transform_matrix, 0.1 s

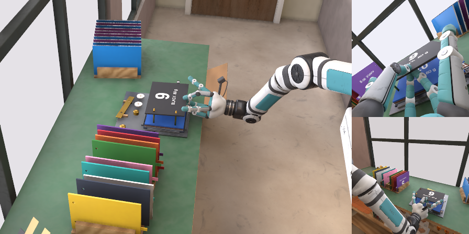R 630 -466 83, 99 7 8, 8 -3 -100, 1, tips 0 -8 146, 99 -32 141, 6 7 146, -6 7 147, -92 -30 144. Base. Camera 462 920 1076, 11 -78 -61, -98 -19 6
matrix: 0.068 0.077 0.995 0.630 -0.997 -0.028 0.070 -0.466 0.034 -0.997 0.075 0.083; gripper: 0.001; thumb: 0.000 -0.008 0.146; index: 0.099 -0.032 0.141; middle: 0.006 0.007 0.146; ring: -0.006 0.007 0.147; little: -0.092 -0.030 0.144
base: 0.000 0.000 0.000

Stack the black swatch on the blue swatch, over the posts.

matrix: 0.070 0.073 0.995 0.630 -0.997 -0.033 0.073 -0.465 0.038 -0.997 0.071 0.069; gripper: 0.009; thumb: 0.000 0.015 0.129; index: 0.101 -0.033 0.140; middle: -0.008 -0.010 0.131; ring: 0.006 -0.008 0.134
